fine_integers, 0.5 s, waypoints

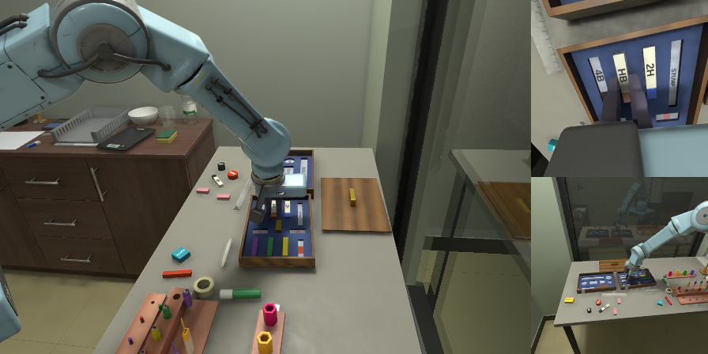R 672 -139 30, 21 20 -96, 70 -71 0, 11. Camera 241 -637 486, 56 66 -50, 74 -67 -6
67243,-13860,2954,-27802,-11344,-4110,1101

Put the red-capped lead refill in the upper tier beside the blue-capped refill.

67235,-13846,2839,-27803,-11347,-4105,2598
